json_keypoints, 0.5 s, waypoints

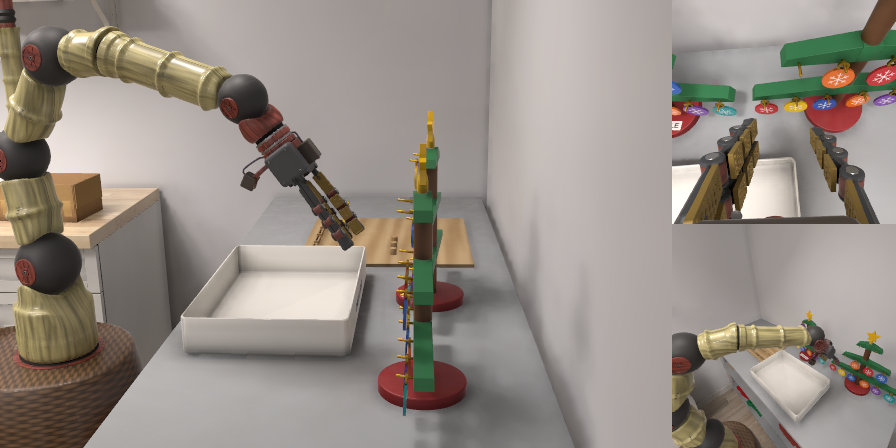R 581 -345 1062, 56 -19 -81, -32 -95 1, 56. Base. Camera 351 -1554 1410, 17 95 -26, 98 -18 -3
{"arm": {"points": [514.3, -321.6, 1158.5, 593.3, -308.8, 1061.3, 568.8, -381.0, 1061.8]}, "base": [0.0, 0.0, 0.000]}

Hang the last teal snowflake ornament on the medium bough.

{"arm": {"points": [537.2, -125.3, 1134.5, 617.5, -111.5, 1038.5, 593.9, -184.0, 1038.6]}}
